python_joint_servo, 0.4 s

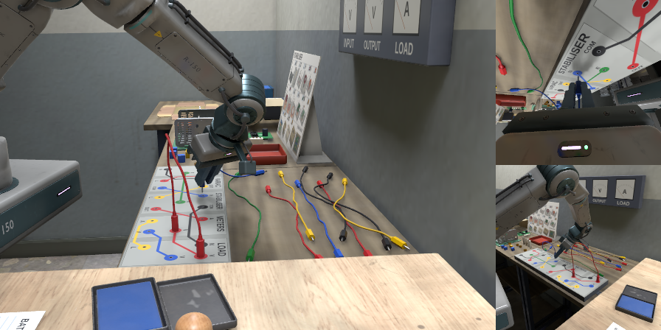R joints 30 53 49 103 -5 60 -119, 473 141 65, -45 46 -77, -71 -70 -1, 11. Torso joints 536. Base. Camera 695 -800 354, -13 96 -26, 99 14 -1
arm.servo_j([0.532, 0.926, 0.860, 1.798, -0.089, 1.053, -2.073])
arm.gripper.move(0.011)
torso.move(0.536)
base.move(0.000, 0.000, 0.000)

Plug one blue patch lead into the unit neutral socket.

arm.servo_j([0.531, 0.940, 0.854, 1.805, -0.100, 1.022, -2.084])
arm.gripper.move(0.007)
